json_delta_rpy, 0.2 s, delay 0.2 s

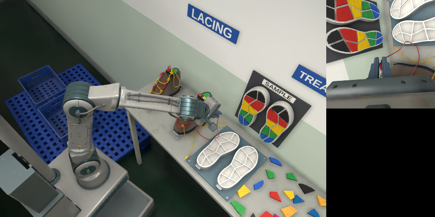R 504 -380 238, 68 -30 -67, -64 20 -74, 7. Camera -97 -545 1034, 49 36 -79, 59 -80 0

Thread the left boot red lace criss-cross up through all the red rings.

{"arm": {"position": {"x": 3.1, "y": 22.1, "z": -31.3}, "rotation": {"roll": 4.0, "pitch": -0.1, "yaw": -0.7}, "grip": 0.00}}
